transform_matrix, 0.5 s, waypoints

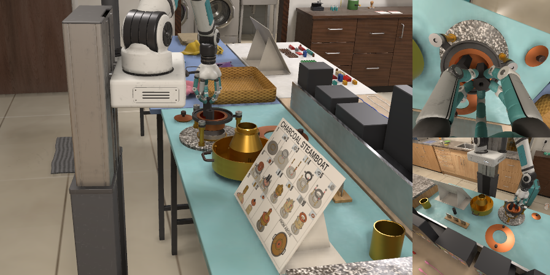R 267 551 166, 0 0 -100, 50 87 0, 27, tips 0 -22 146, 20 -7 146, 13 17 146, -13 17 146, -21 -6 146. Base. Camera 137 -1436 847, 6 92 -39, 100 -6 2
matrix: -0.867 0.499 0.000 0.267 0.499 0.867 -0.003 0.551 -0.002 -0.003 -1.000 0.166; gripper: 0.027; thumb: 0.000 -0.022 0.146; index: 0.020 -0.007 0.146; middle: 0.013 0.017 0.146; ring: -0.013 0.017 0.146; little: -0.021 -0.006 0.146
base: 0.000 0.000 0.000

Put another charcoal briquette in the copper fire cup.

matrix: -0.866 0.500 0.000 0.269 0.500 0.866 0.000 0.551 0.000 0.000 -1.000 0.161; gripper: 0.012; thumb: 0.000 -0.012 0.141; index: 0.007 -0.004 0.140; middle: 0.007 0.008 0.142; ring: -0.007 0.007 0.141; little: -0.008 -0.005 0.140
